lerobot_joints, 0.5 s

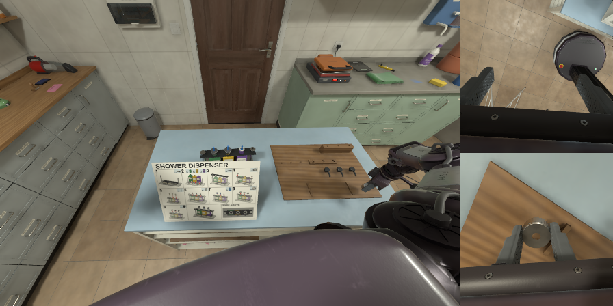R joints 57 76 -121 36 -35 39 -128, 240 -765 58, 0 0 -100, -38 93 -1, 35. L joints 16 137 -17 111 -76 43 103, 326 481 458, 0 0 -100, 0 -100 0, 110. Torso joints 908. Base. Head -17 52. Camera 125 -25 752, 59 -18 -79, -30 -95 0
{"right_j1.pos": 57.3, "right_j2.pos": 76.4, "right_j3.pos": -121.3, "right_j4.pos": 36.4, "right_j5.pos": -34.9, "right_j6.pos": 39.4, "right_j7.pos": -128.3, "right_grip.pos": 31, "left_j1.pos": 16.3, "left_j2.pos": 136.6, "left_j3.pos": -16.7, "left_j4.pos": 111.3, "left_j5.pos": -75.9, "left_j6.pos": 42.8, "left_j7.pos": 102.9, "left_grip.pos": 100, "t1.pos": 908.1, "forward.pos": 0.0, "left.pos": 0.0, "turn_left.pos": 0.0, "pan.pos": -17.4, "tilt.pos": 51.9}

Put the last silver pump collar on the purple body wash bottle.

{"right_j1.pos": 78.7, "right_j2.pos": 86.8, "right_j3.pos": -115.8, "right_j4.pos": 68.2, "right_j5.pos": -54.7, "right_j6.pos": 12.6, "right_j7.pos": -144.4, "right_grip.pos": 0, "left_j1.pos": 16.3, "left_j2.pos": 136.6, "left_j3.pos": -16.6, "left_j4.pos": 111.3, "left_j5.pos": -75.9, "left_j6.pos": 42.8, "left_j7.pos": 102.9, "left_grip.pos": 100, "t1.pos": 908.0, "forward.pos": 0.1, "left.pos": 0.0, "turn_left.pos": 0.0, "pan.pos": -17.3, "tilt.pos": 51.9}
